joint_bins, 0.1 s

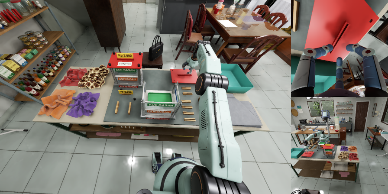R joints 10 68 23 2 68 -10, 740 -132 912, 23 -3 -97, 97 1 23, 40, tips 0 -28 147, 24 14 146, -24 14 147. Torso joints 270. Base. Camera 43 213 1507, 55 3 -84, 5 -100 0

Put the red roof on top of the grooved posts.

127 134 120 128 130 127 71 128 128 128 128 128 128 128 128 128 128 128 128 128
